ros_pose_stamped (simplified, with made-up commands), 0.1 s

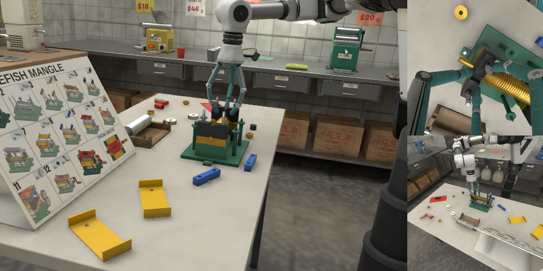R 276 -499 111, 3 1 -100, 49 87 2, 31, tips 0 -9 200, 23 16 200, -23 16 200. Base. Camera 628 553 413, -25 -91 -34, -97 24 6
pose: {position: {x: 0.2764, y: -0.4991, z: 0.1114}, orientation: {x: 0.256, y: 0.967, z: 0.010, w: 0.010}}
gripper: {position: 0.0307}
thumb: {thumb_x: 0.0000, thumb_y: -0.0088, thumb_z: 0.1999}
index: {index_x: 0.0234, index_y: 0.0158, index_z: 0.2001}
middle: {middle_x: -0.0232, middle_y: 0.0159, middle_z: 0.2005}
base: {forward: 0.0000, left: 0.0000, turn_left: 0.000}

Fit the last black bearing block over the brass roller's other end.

pose: {position: {x: 0.2758, y: -0.5000, z: 0.1063}, orientation: {x: 0.256, y: 0.967, z: 0.010, w: 0.011}}
gripper: {position: 0.0158}
thumb: {thumb_x: 0.0000, thumb_y: 0.0164, thumb_z: 0.1891}
index: {index_x: 0.0205, index_y: -0.0039, index_z: 0.1969}
middle: {middle_x: -0.0205, middle_y: -0.0038, middle_z: 0.1974}
base: {forward: 0.0001, left: 0.0000, turn_left: 0.000}
